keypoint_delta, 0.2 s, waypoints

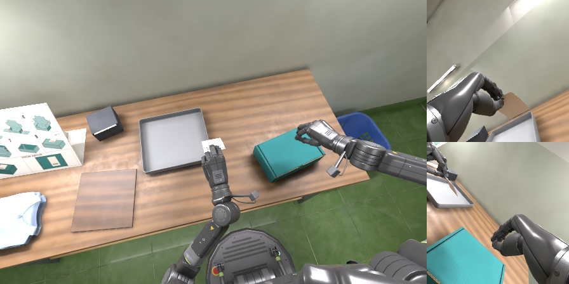R 296 717 359, -25 91 32, -57 -41 72, 0, tips 15 42 124, 23 51 125, 7 51 125, -10 41 61, -22 40 55. L -14 718 315, -21 47 86, 11 88 -46, 0, tips 15 -41 124, 23 -51 125, 6 -52 125, -10 -43 56, -22 -42 51. Base. Camera 910, -2 90 43, 100 3 0

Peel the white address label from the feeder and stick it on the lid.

R497500500501500500501500500t501504499i500497499m499498499r500500500l500500500 L497500500501501500501501500t501491497i499506498m500504497r500500500l501501501 B497491503
